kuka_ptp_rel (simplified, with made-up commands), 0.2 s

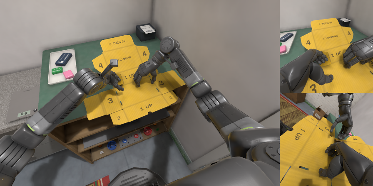R joints 47 28 -22 74 73 -96 -67, 526 -220 857, 1 0 -100, 6 100 1, 58, tips 16 10 124, 21 85 125, 4 82 125, -13 83 122, -27 87 110. L joints 54 15 -60 96 30 -68 82, 529 -83 893, -1 -55 -84, -100 -7 5, 52, tips 15 -13 124, 21 -80 125, 4 -80 125, -12 -81 122, -28 -83 109. Torso joints 284. Base. Head -19 49. Camera 93 -33 1368, 58 -21 -79, -32 -95 1

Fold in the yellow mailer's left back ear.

R: GRIP(60.2)
L: PTP_REL {A1 -0.86, A2 3.69, A3 0.61, A4 6.05, A5 -0.71, A6 -2.35, A7 0.43}
L: GRIP(52.0)
